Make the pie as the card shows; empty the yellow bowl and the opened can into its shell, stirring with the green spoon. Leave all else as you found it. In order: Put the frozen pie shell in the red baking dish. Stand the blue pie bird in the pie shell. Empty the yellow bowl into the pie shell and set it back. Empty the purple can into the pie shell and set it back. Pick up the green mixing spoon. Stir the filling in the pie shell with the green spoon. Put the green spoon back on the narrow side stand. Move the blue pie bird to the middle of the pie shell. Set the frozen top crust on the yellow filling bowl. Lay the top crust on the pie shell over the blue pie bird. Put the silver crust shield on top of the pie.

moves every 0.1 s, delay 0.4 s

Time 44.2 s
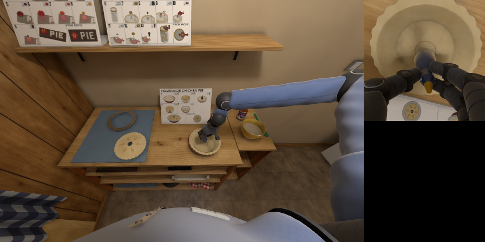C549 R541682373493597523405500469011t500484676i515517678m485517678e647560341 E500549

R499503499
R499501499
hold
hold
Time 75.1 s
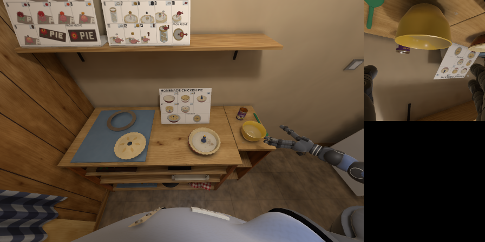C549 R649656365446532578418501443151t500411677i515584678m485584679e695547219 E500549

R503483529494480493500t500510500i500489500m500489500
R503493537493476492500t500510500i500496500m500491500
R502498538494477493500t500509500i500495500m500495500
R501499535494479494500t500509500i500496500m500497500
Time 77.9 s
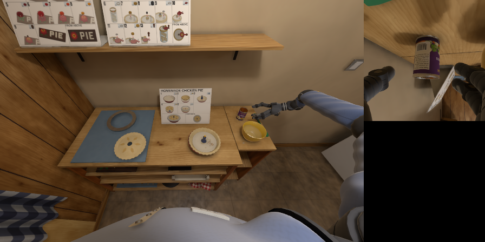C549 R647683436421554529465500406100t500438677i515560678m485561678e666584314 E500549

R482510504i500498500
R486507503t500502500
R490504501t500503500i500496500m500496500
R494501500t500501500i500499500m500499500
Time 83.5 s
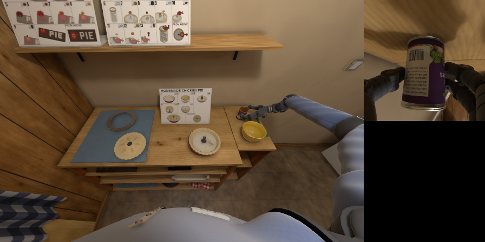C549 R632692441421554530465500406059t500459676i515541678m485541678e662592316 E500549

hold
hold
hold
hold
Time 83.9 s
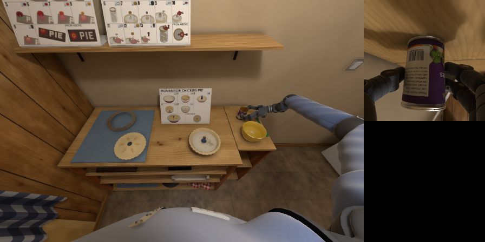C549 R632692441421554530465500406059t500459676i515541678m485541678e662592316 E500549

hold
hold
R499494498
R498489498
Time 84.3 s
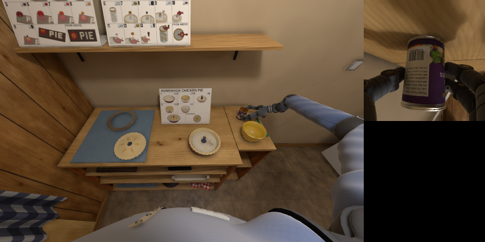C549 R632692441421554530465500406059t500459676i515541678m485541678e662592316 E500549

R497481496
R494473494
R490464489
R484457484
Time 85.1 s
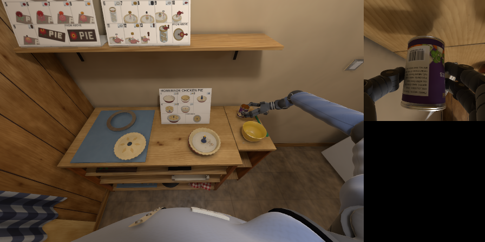C549 R628677438421554530465500406059t500459676i515541678m485541678e671586306 E500549

R472461472499503500500e518486467
R468471468499506500500
R462482463500510500500
R458492460500513500500
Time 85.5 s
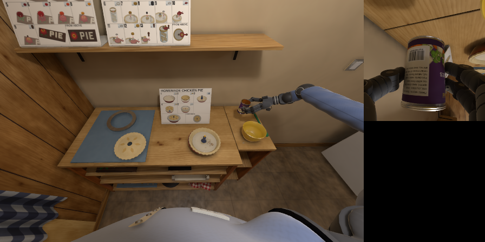C549 R619657429422555531464501407059t500459676i515541678m485541678e681579291 E500549

R456497457500515500500
R456498457500516500500
R456498457500516500500
R455499457500516500500
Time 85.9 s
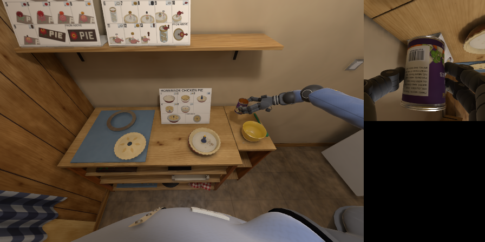C549 R604650414428556541451500413059t500459676i515541678m485541678e689574272 E500549

R455499457500516500500
R455499457501516501500
R455499457502516501500
R455500458502515501500
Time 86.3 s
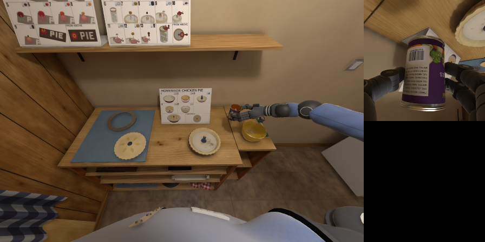C549 R586649397440557556432501427059t500459676i515541678m485541678e693569259 E500549

R456501459502514501500e495518507
R457505459502513501500e493526511
R460514462501510501500
R463525465501507501500
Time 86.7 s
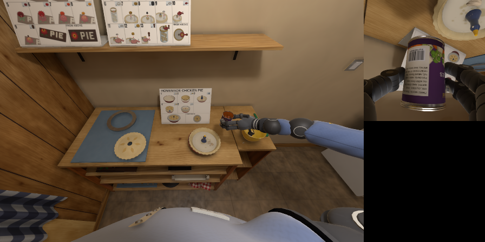C549 R568649380455556570416501445059t500459676i515541678m485541678e693572257 E500549

R467534469
R471539471
R475538475499500502500
R479532480496500506500
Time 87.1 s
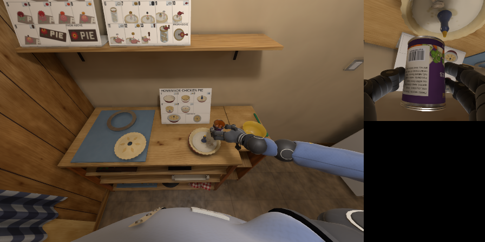C549 R552655364465554576409500459059t500459676i515541678m485541678e689587263 E500549

R487521489492500511500
R494510496489499515500
R502503502485499517500
R505500504482499519500
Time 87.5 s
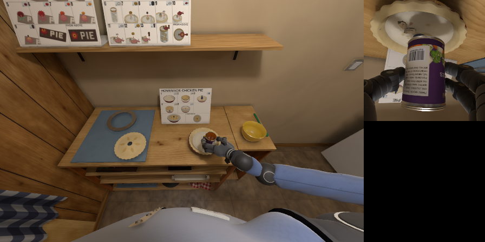C549 R542671354464555575409495460059t500459676i515541678m485541678e683606262 E500549

R507498505480498519500
R507498505479498519500
R507497505478499517500
R506497505478499516500
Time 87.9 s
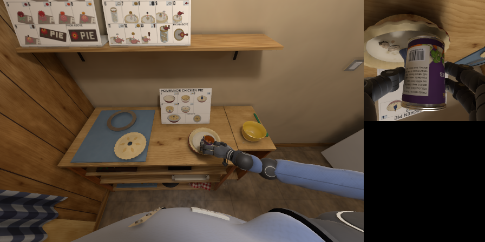C549 R541674354452558566412470462059t500459676i515541678m485541678e685599263 E500549

R506497504481499512500e503484505
R504497503487499508500
R502497502493499504500
hold
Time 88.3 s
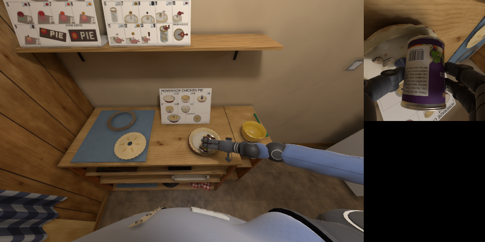C549 R543674356436559548425439475059t500459676i515540678m485541678e688588264 E500549

hold
hold
hold
hold
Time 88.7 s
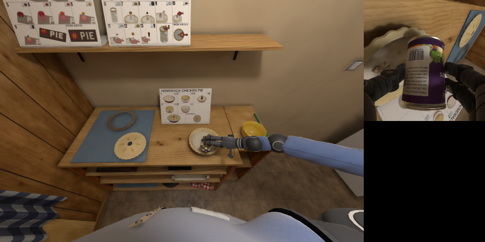C549 R544674357429559538432428485059t500459676i515540678m485541678e689584265 E500549

R499499500
hold
R499499500
hold
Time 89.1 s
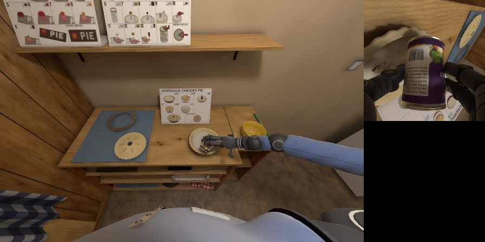C549 R544674357429559538432428485059t500459676i515540678m485541678e689584266 E500549

hold
hold
R500499500496500505500
R501500500491500510500
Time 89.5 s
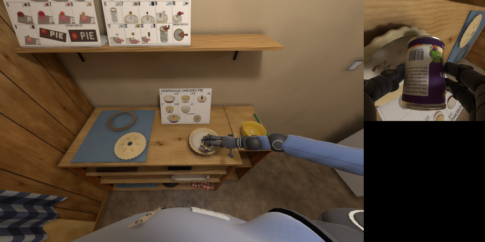C549 R544674357429559538432428485059t500459676i515540678m485541678e689585266 E500549

R503502502485500514500
R503502503481500518500
R503501504480500519500
R503501503481500518500
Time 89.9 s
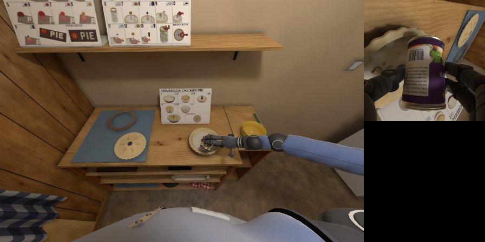C549 R544675357425557534437423490059t500459676i515540678m485541678e689585266 E500549

R502500502483500516500
R501499502485500515500
R501497502486500513500
R501497502487499512500
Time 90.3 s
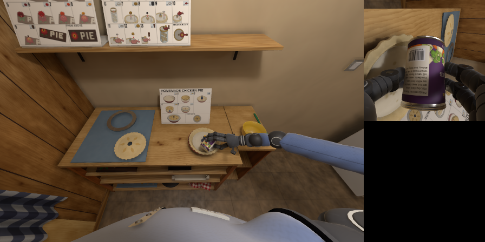C549 R546676358412543520459410514059t500459676i515540678m485540678e687588267 E500549

R500498501490499511500
R499498499491500509500
R498498497492500508500
R497498497492500508500
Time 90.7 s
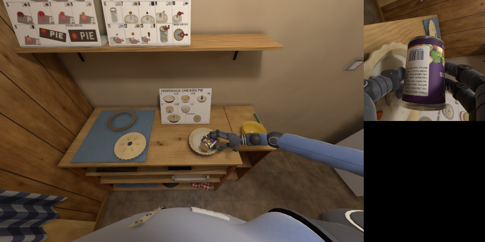C549 R546675359405528512477409533059t500459676i515540678m485540678e686593269 E500549

R497498497492500508500
R497498498493500507500
R498499498493500507500e497508501
R498500498492500507500
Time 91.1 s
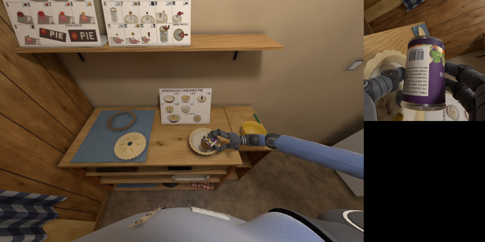C549 R546674359402517509488411545059t500459676i515540678m485540678e684597269 E500549

R498500498492501508500
R497500498493501508500
R497500498493500507500
R498500498492500507500
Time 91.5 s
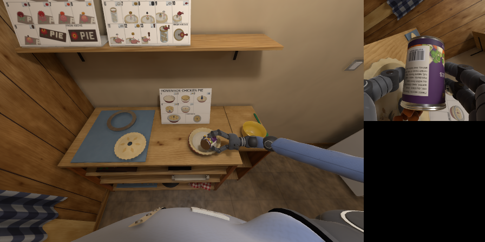C549 R546674358401508507497416555059t500459676i515540678m485540678e683600269 E500549

R499501498492500508500
R499502499492500509500
R499501500491500509500
R500501500491500509500
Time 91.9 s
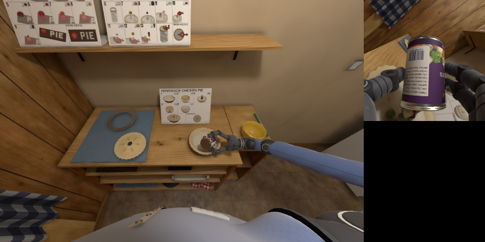C549 R545674358400498507506423564059t500459676i515540678m485541678e681606268 E500549

R499497500493500507500
R500494500495501505500
R499491499
R499489499
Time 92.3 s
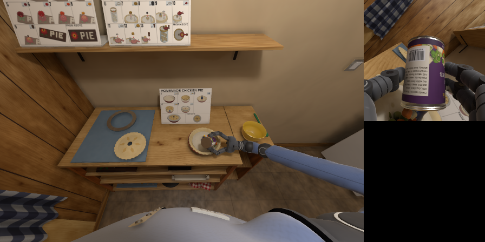C549 R545675358401487508515434573059t500459676i515540678m485541678e678613267 E500549

R499490499
R499493499
R499496499
hold
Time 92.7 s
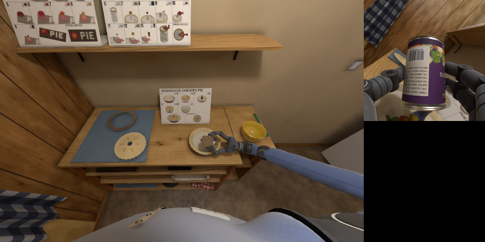C549 R545672358402483509518438576059t500459676i515540678m485541678e678615265 E500549

hold
hold
hold
hold
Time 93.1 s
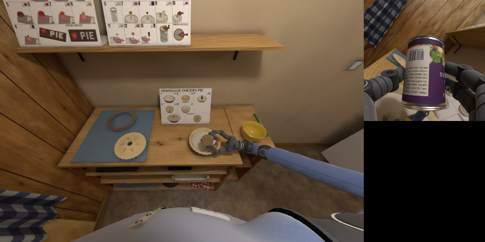C549 R546670358402483509518438576059t500459676i515540678m485541678e678614264 E500549

hold
R499497499503500497500
R499496499507500493500
R499494500513500488500
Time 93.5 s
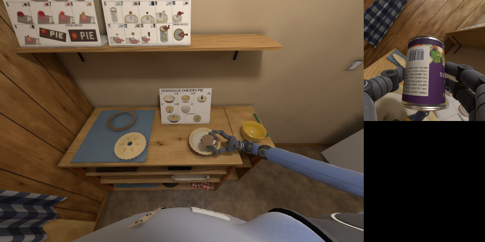C549 R546670358402483509518438576059t500459676i515540678m485541678e678614264 E500549

R500494500518500483500
R501493500520500480500
R501494500522499478500
R501497500522499478500e511466504
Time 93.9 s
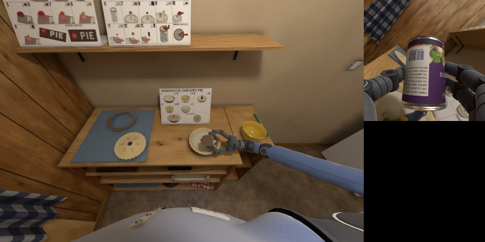C549 R545670358401488509514432571059t500459676i515540678m485541678e679611265 E500549

R500499500522500478500
R498499498522500478500
R497499496523500478500
R496498495523500478500
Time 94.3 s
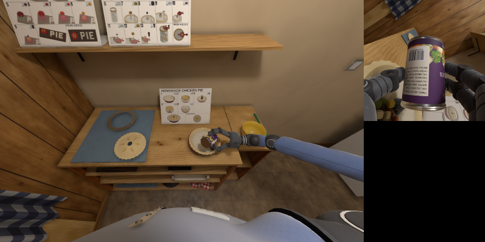C549 R546669359402517509488411544059t500459676i515540678m485541678e685594268 E500549

R495496494522500478500
R496493496521500479500
R499490499520500480500
R505482505516500484500
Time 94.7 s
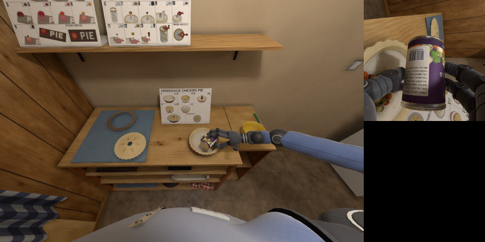C549 R545670358412542520460409513059t500459676i515540678m485541678e688586266 E500549

R512472512511500489500
R521462520505500494500
R526457525502500498500
R530459530502498499500
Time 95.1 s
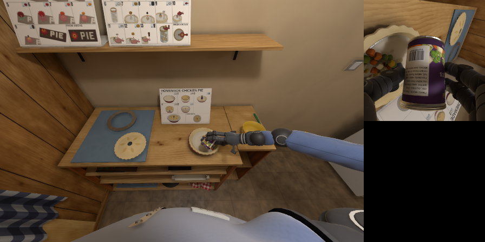C549 R546666359425557534436424488059t500459676i515540678m485541678e690581264 E500549

R533464533505495498500
R537476536510491496500
R541487539514487494500
R543494542517484493500
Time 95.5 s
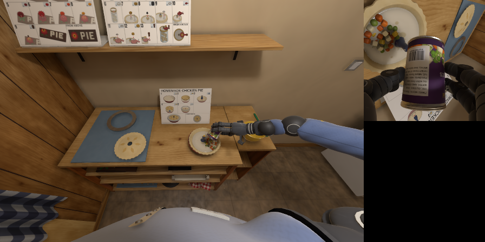C549 R557650369429559537432429483059t500459676i515540678m485541678e692572262 E500549

R544497543519482492500e497501514
R544499543520482492500e496502517
R543498542520483492500
R543498542520484492500
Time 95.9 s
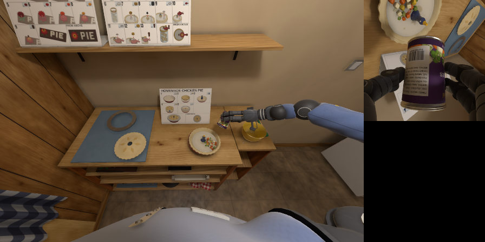C549 R574644386426558535432439458059t500459676i515540678m485541678e692570263 E500549

R544498543521484493500
R544499542521483493500
R543501542520484493500
R539508539517487493500
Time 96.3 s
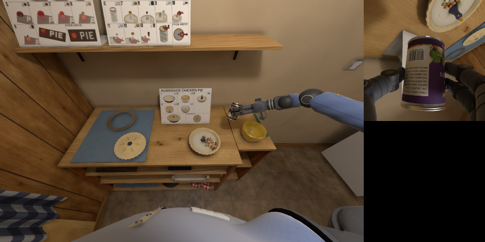C549 R593644404424556532442464427059t500459676i515540678m485541678e690571271 E500549

R535518535513490495500
R530532528508494496500
R525544524504498498500e480514536
R522550522e477516537
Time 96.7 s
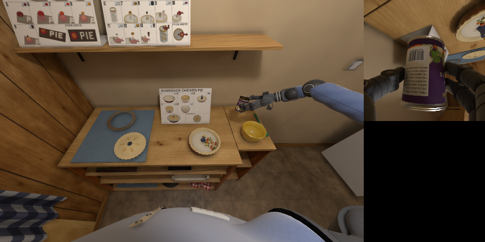C549 R612645422421553530460492409059t500459676i515540678m485541678e685574285 E500549

R521553520
R518553518
R515550515
R510542510
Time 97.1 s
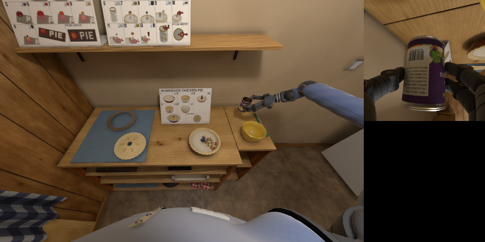C549 R624663434420552529466500406059t500459676i515540678m485541678e677579300 E500549

R505535504
R501525500
R500516498
R498509498
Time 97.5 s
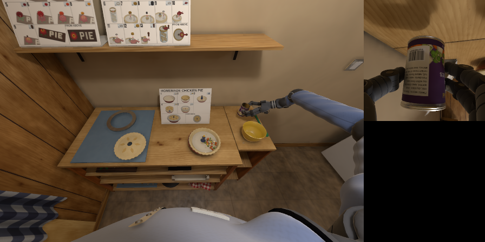C549 R631684441420552529466500406059t500459676i515540678m485541678e665587313 E500549

R498504499
R498501499
R499499498500500499500
R499499498
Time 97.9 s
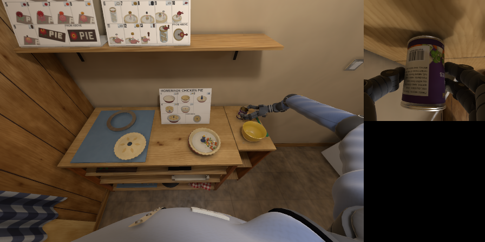C549 R632692442420553529465500406059t500459676i515540678m485541678e662591317 E500549

hold
Rt500518496i500486498m500486498
Rt500507499i500494499m500494499
Rt500499500i500501500m500501500
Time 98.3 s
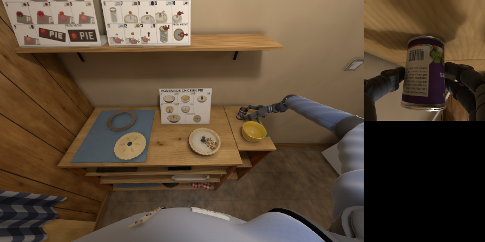C549 R632693442421554529465500406059t500459676i515540678m485541678e662591317 E500549

Rt500498500i500502500m500502500
Rt500497500i500503500m500503500
Rt500497500i500504500m500504500
Rt500489500i500510500m500510500
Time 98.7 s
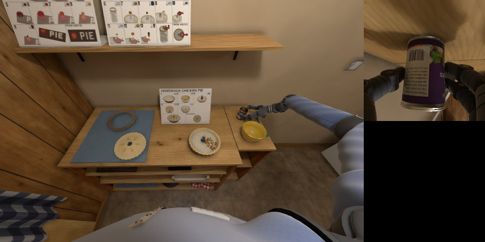C549 R632693442421554529465500406061t500458677i515541678m485541678e662591317 E500549

Rt500483500i500517500m500517500
Rt500485500
hold
hold
